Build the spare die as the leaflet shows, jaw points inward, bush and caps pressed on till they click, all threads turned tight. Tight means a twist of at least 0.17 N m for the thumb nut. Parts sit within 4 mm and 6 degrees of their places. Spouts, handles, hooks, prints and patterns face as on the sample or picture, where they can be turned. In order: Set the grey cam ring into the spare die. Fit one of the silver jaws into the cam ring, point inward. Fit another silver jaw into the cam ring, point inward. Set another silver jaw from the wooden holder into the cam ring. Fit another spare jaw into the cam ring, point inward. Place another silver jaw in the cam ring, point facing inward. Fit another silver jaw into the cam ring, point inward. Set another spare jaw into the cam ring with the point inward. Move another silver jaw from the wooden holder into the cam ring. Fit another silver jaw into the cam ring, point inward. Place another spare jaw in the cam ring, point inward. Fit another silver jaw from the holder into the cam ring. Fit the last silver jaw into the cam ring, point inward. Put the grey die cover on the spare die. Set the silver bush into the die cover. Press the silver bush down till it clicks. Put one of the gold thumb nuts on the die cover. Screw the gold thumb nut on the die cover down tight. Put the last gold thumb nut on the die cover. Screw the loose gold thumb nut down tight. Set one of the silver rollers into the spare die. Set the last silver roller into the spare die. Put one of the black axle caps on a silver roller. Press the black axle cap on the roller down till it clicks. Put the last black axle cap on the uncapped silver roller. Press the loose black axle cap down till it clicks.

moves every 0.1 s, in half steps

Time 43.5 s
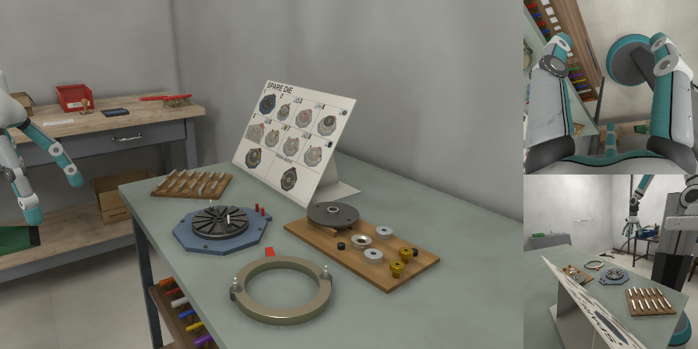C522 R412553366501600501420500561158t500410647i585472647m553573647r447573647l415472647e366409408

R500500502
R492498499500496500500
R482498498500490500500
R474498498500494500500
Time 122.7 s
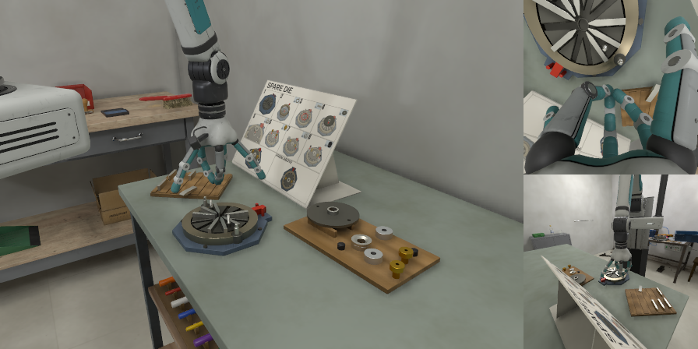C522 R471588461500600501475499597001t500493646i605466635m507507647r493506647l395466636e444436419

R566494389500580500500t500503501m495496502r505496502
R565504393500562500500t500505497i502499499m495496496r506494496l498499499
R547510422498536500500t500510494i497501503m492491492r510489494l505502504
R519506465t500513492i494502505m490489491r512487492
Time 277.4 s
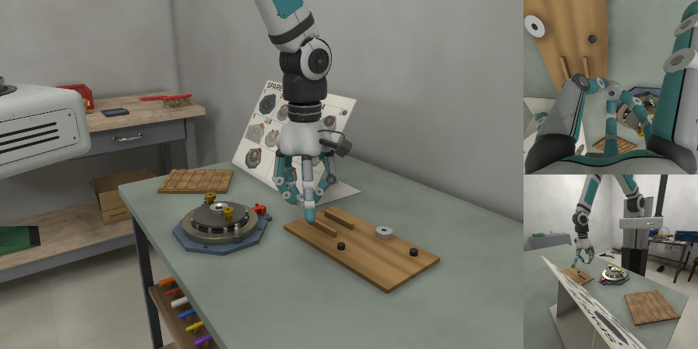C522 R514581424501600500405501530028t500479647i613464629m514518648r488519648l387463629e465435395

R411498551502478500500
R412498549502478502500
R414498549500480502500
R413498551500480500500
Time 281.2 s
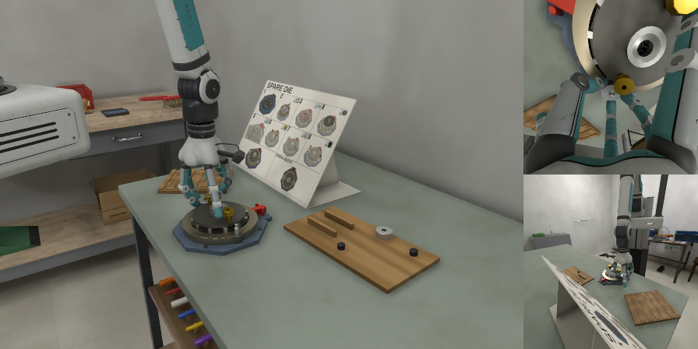C522 R463597456497600500400497494031t500478647i613464629m515519648r487520648l387463629e444440423

Rt500497500m502502500r498503500
R500496498t500496500m502503499r497503499
R500484498i501499499m501502499r498502499
R500472498t500498499i500499500m500501499r499500499
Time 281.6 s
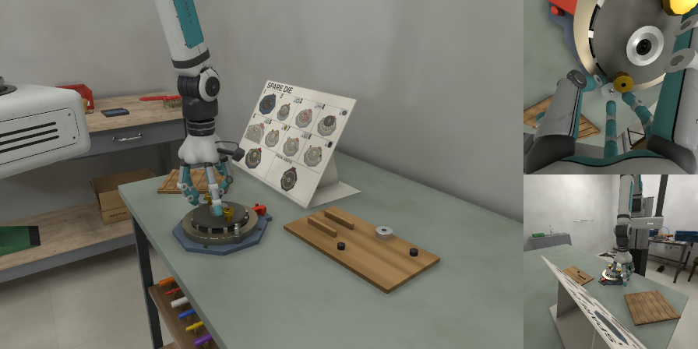C522 R463595456497600500400497494038t500474647i613464629m516521647r485523648l387463629e444439422

R500476498t500500499r500499499
hold
R500498498500502500500m499500500
hold
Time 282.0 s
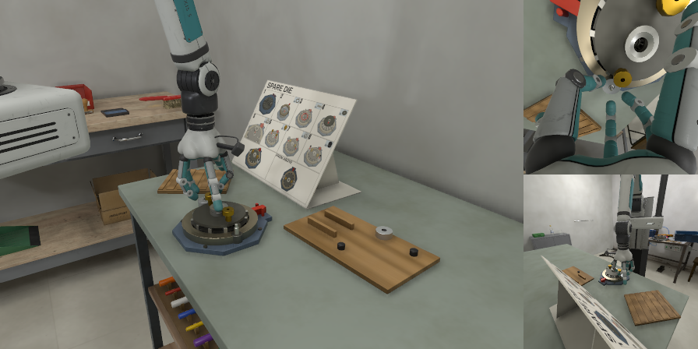C522 R463593456497600500400497494037t500474646i613463629m516521647r485521647l387463629e443437421

hold
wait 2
R511476493t500498500m501501500r499501500
R525456488500502500500
R560454479500514500500
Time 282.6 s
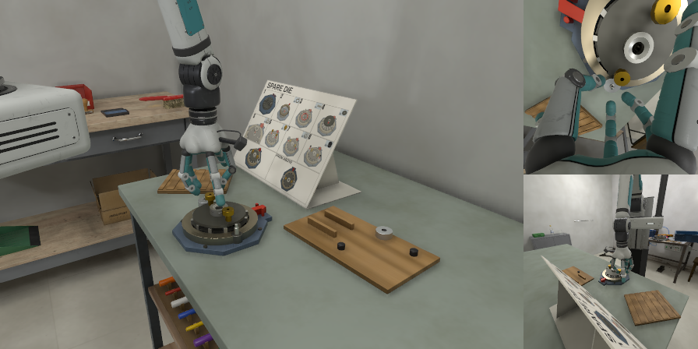C522 R464590455497600500400497495037t500473646i613463629m516522647r484522647l387463629e443434417

R595464468500530500500
R618478462500554500500
R624492458498576498500
R624498458496586498500
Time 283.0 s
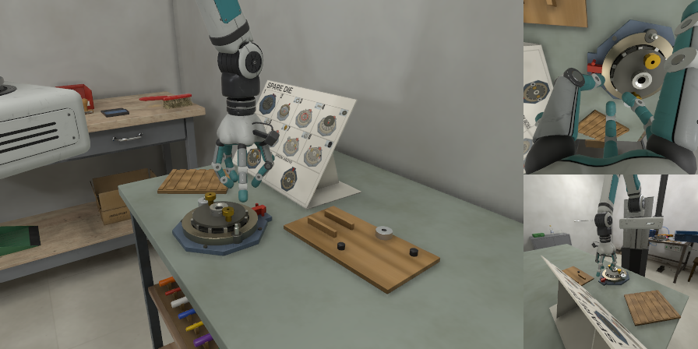C522 R489583447497600500406497533039t500472646i613463629m516522647r484522647l387463629e453434409

R624498458498590498500
R624498458498590498500
R624498458498590498500
R622500458498590498500
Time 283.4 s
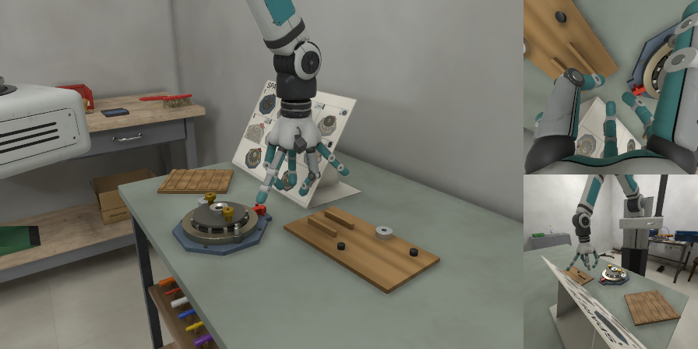C522 R516583438498600500448499585039t500472646i613463629m516522647r484522647l387463629e465440403

R622500458498590498500
R622500460498588496500
R622502460498580496500
R611520463500558498500
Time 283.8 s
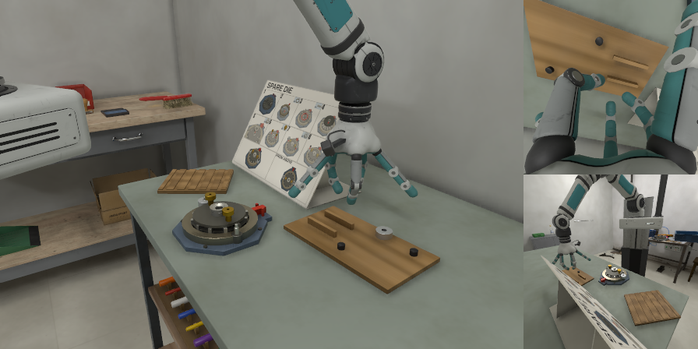C522 R543584429499600500510500599039t500472646i613463629m516522647r484522647l387463629e477451397

R593540468500536498500
R558554479500516498500
R527552492500504498500
R506530499
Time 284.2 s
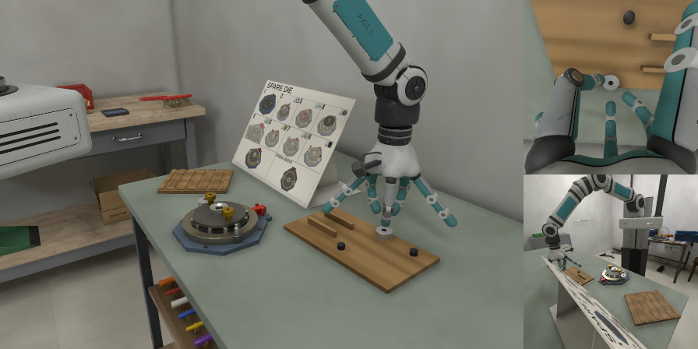C522 R557594425499600500527500596039t500472646i613463629m516522647r484522647l387463629e485466395

R498508500
hold
hold
hold
hold
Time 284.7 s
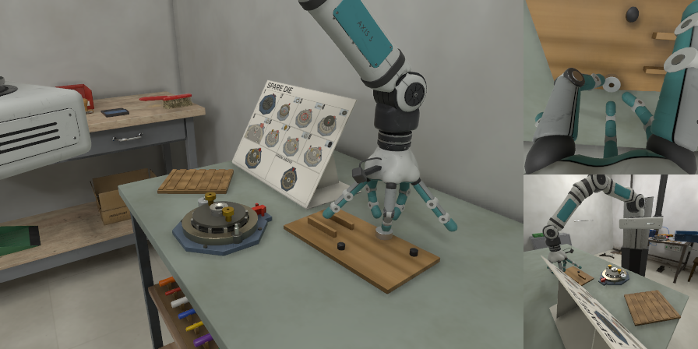C522 R558596425500600500526500596039t500472646i613463629m516522647r484522647l387463629e485467395

R496498500
R494496501
hold
hold
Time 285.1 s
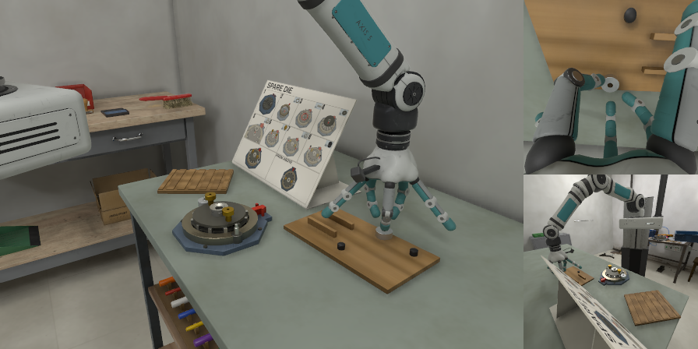C522 R557595425500600500526500596039t500472646i613463629m516522647r484522647l387463629e485467395

R498498498
hold
R498508498
R498524500
R500532500
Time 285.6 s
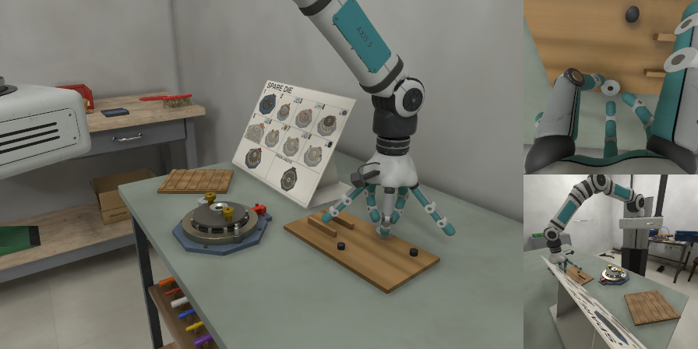C522 R557599425500600500526500596039t500472646i613463629m516522647r484522647l387463629e486469395

R498526500
R498512498
R496504498
hold
R498498500
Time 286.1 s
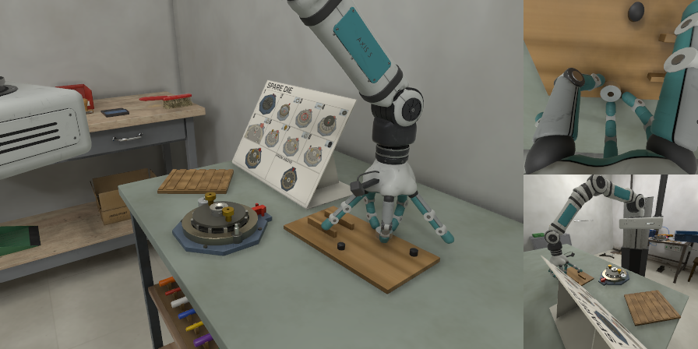C522 R557602425500600500526500596039t500472646i613463629m516522647r484522647l387463629e486472395

hold
Rt500505501m498497500r502497500
hold
Rt500505500
Rt500504499m498497500r502497500
Rm498497500r502497500
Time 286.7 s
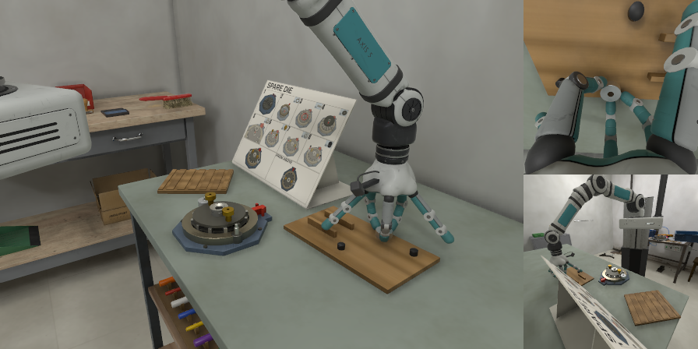C522 R557602425500600500526500596031t500477647i613463629m514519647r486520647l387463629e486472395

Rm498497500r502497500
Rt500504500r502496500
Rt500506499m497496498r503496499
Rt500507499m496495498r503495499
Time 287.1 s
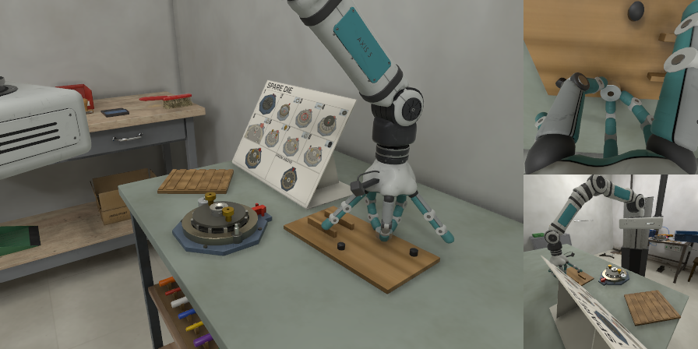C522 R557602425500600500526500596028t500479648i613463629m513518647r487518648l387463629e486472395

Rt500508497m495495497r504494497
Rt500508496
Rt500508495m494495497
hold
R494490499
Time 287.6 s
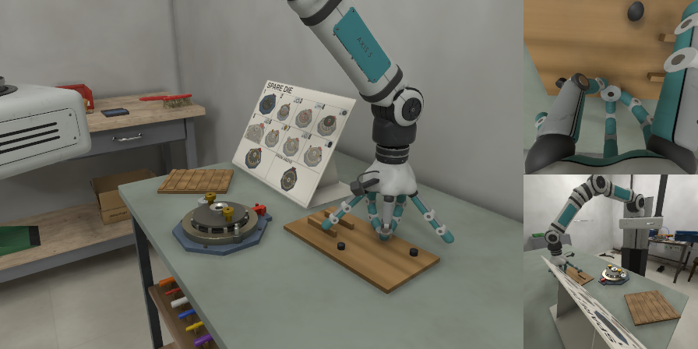C522 R557602425500600500526500596027t500480647i613463629m512518647r487518648l387463629e486472395

R486476499
R464466497500506500500
R430464496500514500500
R406468496500524500500
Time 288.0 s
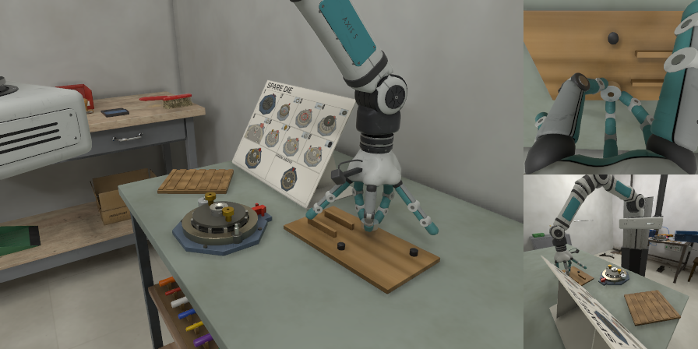C522 R547596424500600500533500594027t500480647i613463629m512518647r486518648l387463629e483462395

R396476497500534500500
R396482495500542500500
R396486495500544502500
R396486495500546502500
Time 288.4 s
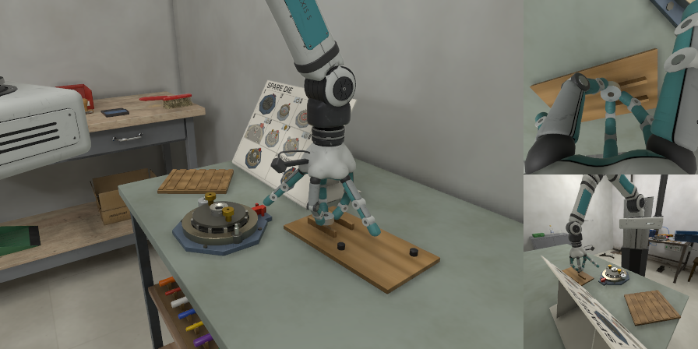C522 R524592424500600500561500579027t500480647i613463629m512518647r486518648l387463629e474447397

R394486495500546502500
R394486495500546500500
R396486495500546500500
R396488495500542502500
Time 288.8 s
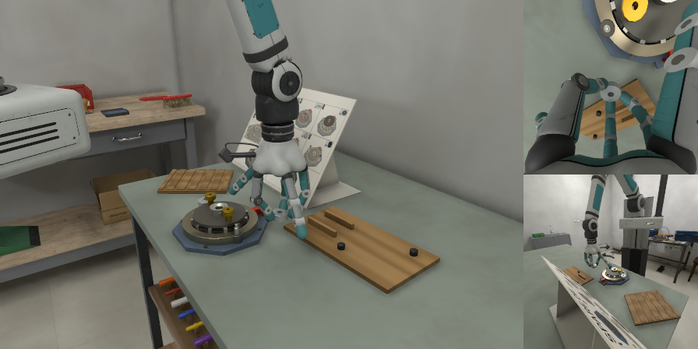C522 R501589423501600500584499554027t500480647i613463629m512518647r486518648l387463629e464436399

R396490495500536502500
R408498494500526502500
R430510494
R456512496500504500500
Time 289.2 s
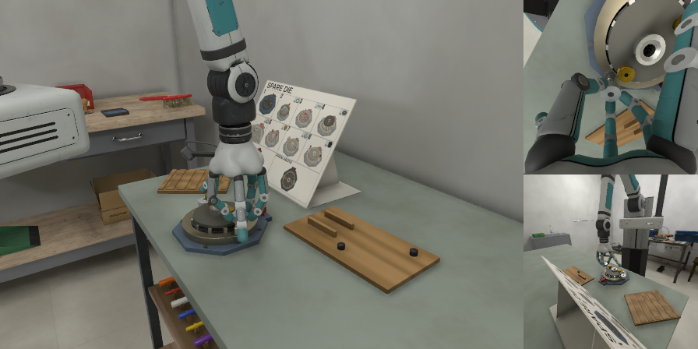C522 R484590423500600499592500540027t500480647i613463629m512518647r486518648l387463629e457432401

R482506498
hold
hold
hold
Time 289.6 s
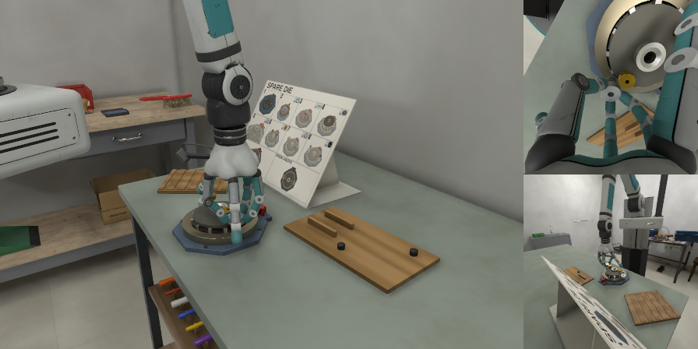C522 R482591423500600499592500540027t500480647i613463629m512518647r486518648l387463629e457432402

hold
hold
R502500498
hold
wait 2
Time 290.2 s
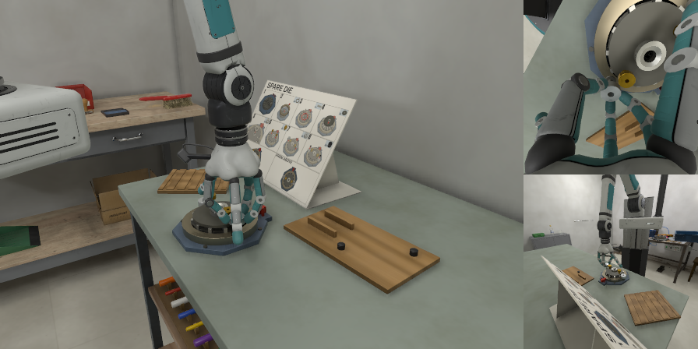C522 R483591423500600500592500540027t500480647i613463629m512518647r486518648l387463629e457432402

R498502496498500498500
R496506496499500494500
R496514498
R498520500
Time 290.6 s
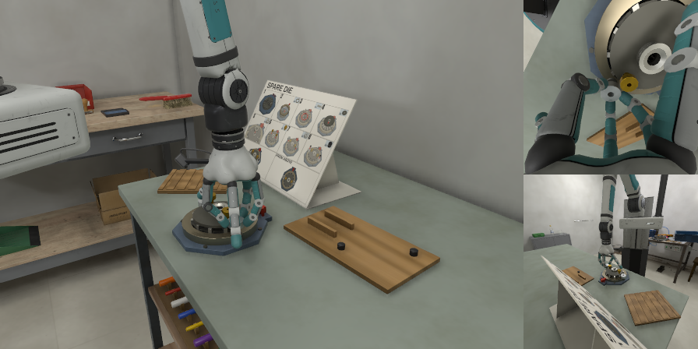C522 R482593423503600499592498540027t500480647i613463629m512518647r486518648l387463629e457433404

R500522500
R500522498
R498514498
hold
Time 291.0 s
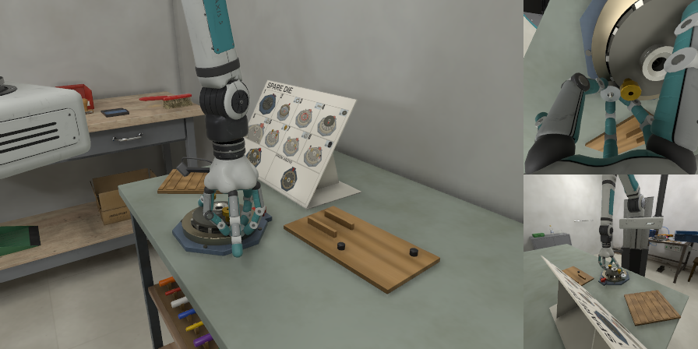C522 R482597423503600499592498540027t500480647i613463629m512518647r486518648l387463629e460437406

hold
R500498498500498500500t500500499m500498499r502499499
Rt500500499m500499500r501499500
Rt500501500m500501500r499500500
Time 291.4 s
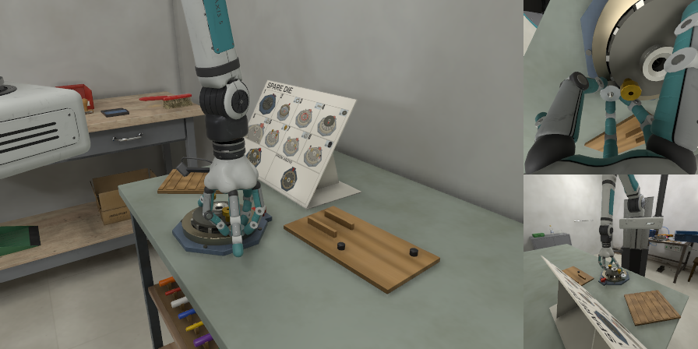C522 R483597423503600499591498540029t500478647i613463629m513518648r486519648l387463629e459437406

R500498498500502500500t500501500r499500500
R500498498500500500500t500499500m500501500r499501500
Rm500501500
Rt500497500m502503500r498503500
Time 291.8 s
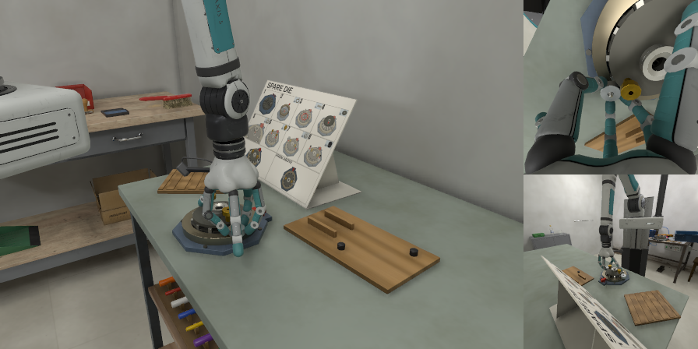C522 R483597423503600499591498540031t500477647i613463629m513520648r485519648l387463629e459437406

R498496498500502500500t500496500m503503499r498503499
R498484498t500497500m502502499r499502499
R498472498r500501499
R500478498r501500499
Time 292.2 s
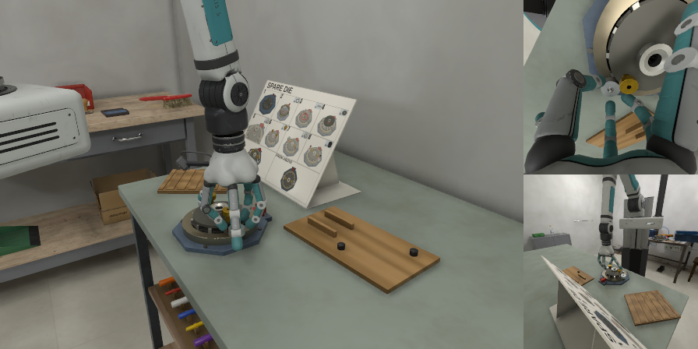C522 R483594423503600499592498540037t500474647i613463629m515522647r484522647l387463629e458434405

Rm500499500
hold
hold
R512482495t500502500m499498500r501498500
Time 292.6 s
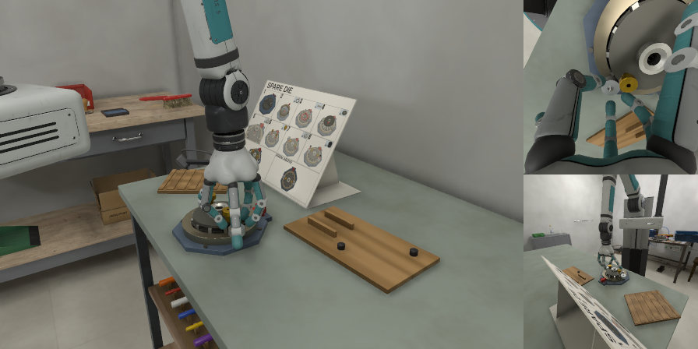C522 R483593423503600498592498540036t500474647i613463629m515521647r484521647l387463629e457434404

R531468493t500506500m497495500r503496500
R563470487
R592480484t500505500m497496500r503496500
R606490483502502502500t500504498m498497498r502497498l501500501
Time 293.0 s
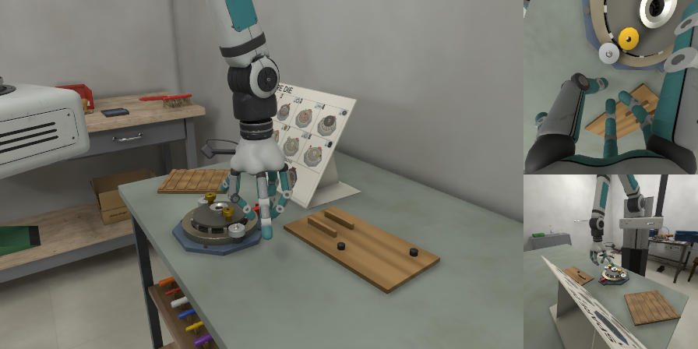C522 R498588420503600499592498540025t500480647i613463629m512517647r487517647l387463629e460432398

R608496481t500501500m499499500r501499500l501500500
R606500479500502502500r501499500
R604502481500502502500l499500499
R602512482l496499496
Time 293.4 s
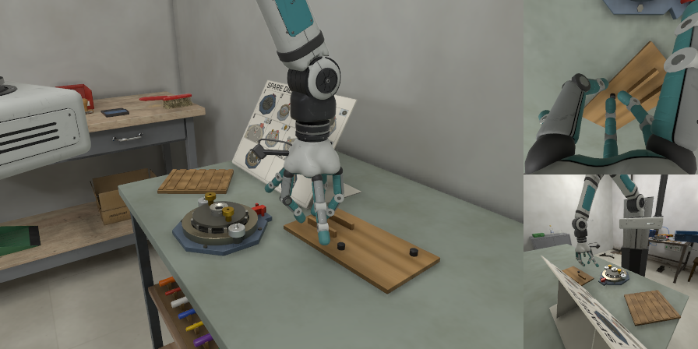C522 R522588416500600499592500538023t500480647i613463629m512516647r488516647l390464632e470439393

R592524484502500500500l496499496
R563536489
R533538493l497499497
R510524497l498499498
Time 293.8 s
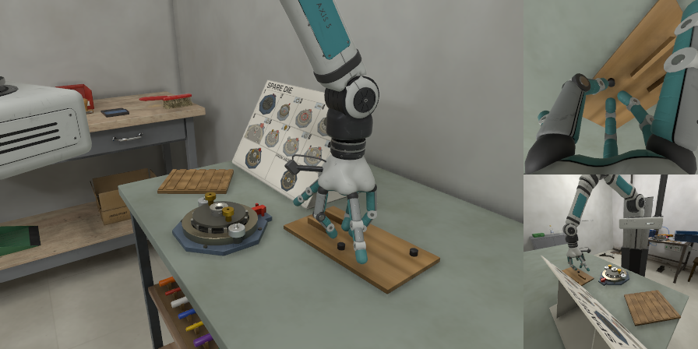C522 R534596414499600500592501538023t500480647i613463629m512516647r488516647l390464631e478450391

hold
Rl497499497
hold
hold
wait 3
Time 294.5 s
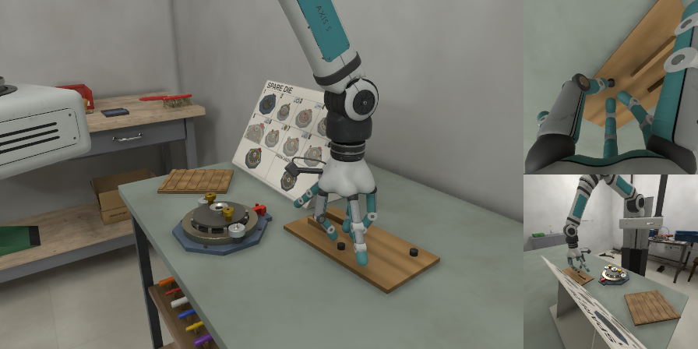C522 R534596414500600500592500538023t500480647i613463629m512516647r488516647l389464631e479451392

hold
R496516500
R496532500500502500500
R498530500
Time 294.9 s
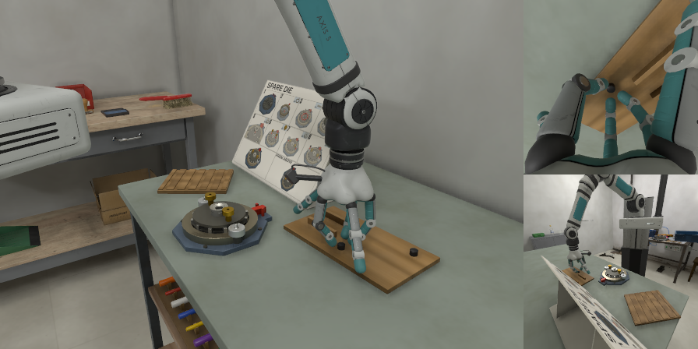C522 R534601414500600500593500537023t500480647i613463629m512516647r488516647l389464631e480453392

R498518500
R498508500
hold
hold
R498498498
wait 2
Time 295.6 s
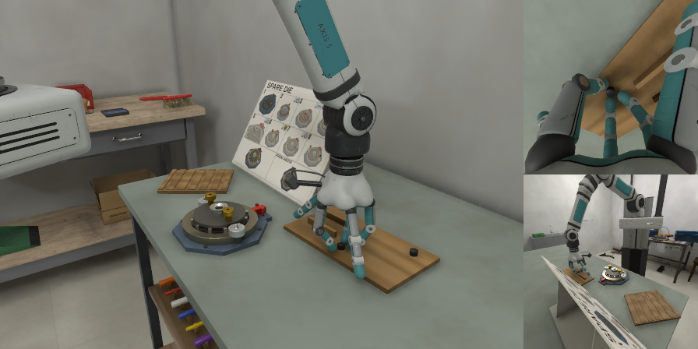C522 R534603414500600500593500537023t500480647i613463629m512516647r488516647l389464631e481455393

Rt500504500m498497500r502497500l498500498
Rt500506500m497495500r503496500
Rm497495500r503496500
Rt500506500m496495500r503496500l498499498
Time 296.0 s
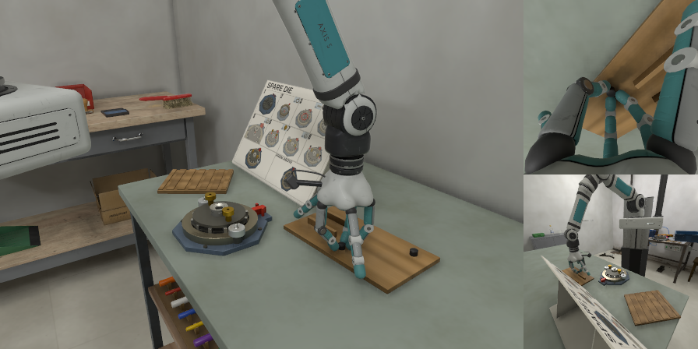C522 R534603414500600500593500537014t500486647i613463629m509512647r491512647l390465632e481455393

Rt500506500m496495499r503496500
Rt500501500m498498499r501499500
Rt500505496i499501501m496495496r503496497l499499499
Rt500509493i496501503m494492494r505493494l502501502
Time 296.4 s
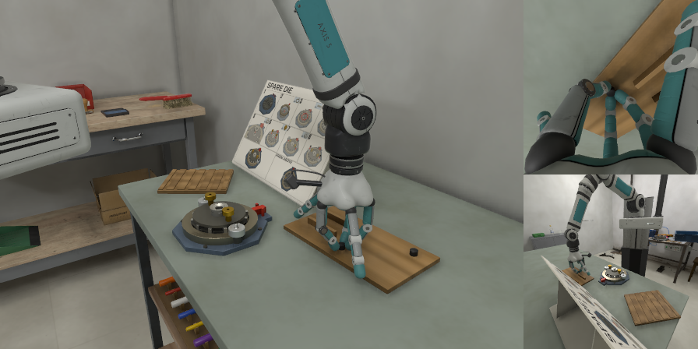C522 R534603414500600500593500537011t500487647i612464630m508511647r492511647l389464631e481455393

Rt500512492i494502505m493491493r506491493l506502505
Ri494502505m494492494r506492494l508503506
R496488500t500510494i494502505l507502506
R494468501i494502505m494492495l506502505
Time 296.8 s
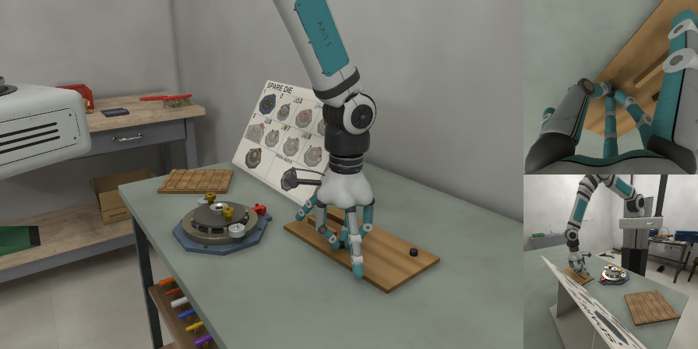C522 R533601414500600500593500537010t500488646i605466636m508511646r492511646l396466637e481455392

R479450512i494502504l506502504
R454436526i494502504
R429442538i494502504l502501501
R414460547i493502504l504501502
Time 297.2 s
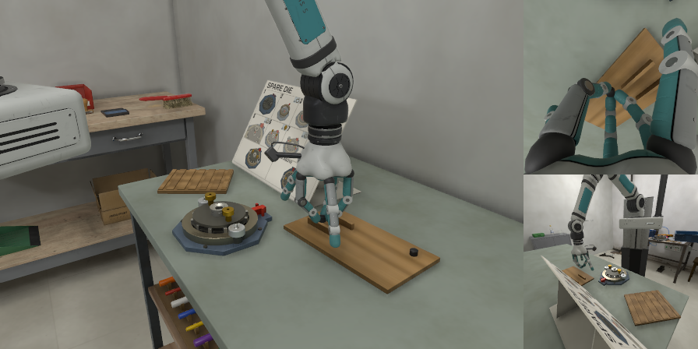C522 R522589421500600500593500537010t500488646i598468640m508511647r492511646l402468641e473443394

R405476552i493502504l505502503
R405482554500498500500
R405484552i495502503l505501502
R405486550
